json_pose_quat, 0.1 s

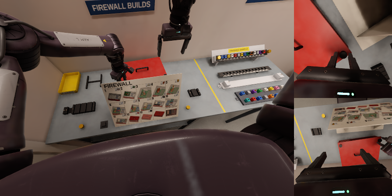R 536 -202 340, 0 0 -100, 0 100 0, 110. L 572 77 120, 0 1 -100, -77 64 1, 34. Base. Camera 123 -12 665, 48 -8 -87, -17 -99 0
{"right": {"position": [0.536, -0.202, 0.340], "rotation": [0.001, 0.000, -1.000, 0.000], "gripper": 0.110}, "left": {"position": [0.572, 0.077, 0.120], "rotation": [0.000, 0.425, -0.905, -0.003], "gripper": 0.034}, "base": [0.000, 0.000, 0.000]}

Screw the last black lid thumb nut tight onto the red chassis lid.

{"left": {"position": [0.574, 0.078, 0.151], "rotation": [0.000, 0.429, -0.903, -0.003], "gripper": 0.060}}
